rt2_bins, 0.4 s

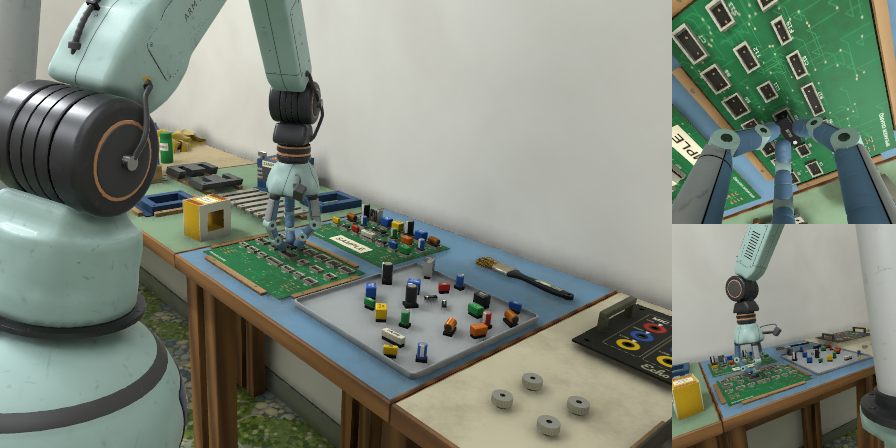R 343 296 32, -2 0 -100, -66 75 1, 14, tips 0 -13 146, 16 10 147, -11 5 145. Base. Camera -108 -641 411, 48 82 -31, 87 -49 3

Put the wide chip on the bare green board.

0 128 128 127 127 128 129 255 128 128 128 128 128 128 128 128 128 128 128 128
